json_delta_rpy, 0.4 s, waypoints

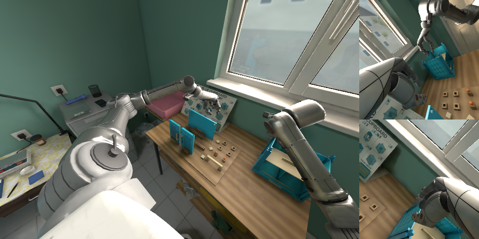R 719 -3 271, 4 -1 -100, 99 11 4, 18, tips 16 33 134, 25 68 135, 6 68 136, -11 68 131. L 679 289 281, 17 -33 -93, -43 82 -38, 12, tips 15 -31 134, 16 -70 135, 7 -47 80, -11 -44 71. Base. Head 42 39. Camera 120 61 700, 58 51 -64, 66 -75 0

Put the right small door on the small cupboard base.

{"right": {"position": {"x": 0.4, "y": -0.7, "z": -0.3}, "rotation": {"roll": -0.1, "pitch": 0.2, "yaw": 0.0}, "grip": 0.19, "thumb": {"thumb_x": -0.5, "thumb_y": 0.2, "thumb_z": 0.0}, "index": {"index_x": 0.0, "index_y": -0.1, "index_z": 0.0}, "middle": {"middle_x": 1.0, "middle_y": -0.1, "middle_z": 0.0}, "ring": {"ring_x": 0.0, "ring_y": 0.1, "ring_z": 0.1}}, "left": {"position": {"x": 0.4, "y": -0.7, "z": 0.1}, "rotation": {"roll": 0.2, "pitch": 0.2, "yaw": 0.0}, "grip": 0.12, "thumb": {"thumb_x": -0.4, "thumb_y": 0.1, "thumb_z": 0.0}, "index": {"index_x": -0.3, "index_y": -0.1, "index_z": 0.6}, "middle": {"middle_x": -0.1, "middle_y": -0.1, "middle_z": -0.5}, "ring": {"ring_x": 0.0, "ring_y": 0.0, "ring_z": 0.1}}, "base": {"forward": -24.4, "left": 77.8, "turn_left": 0.8}}
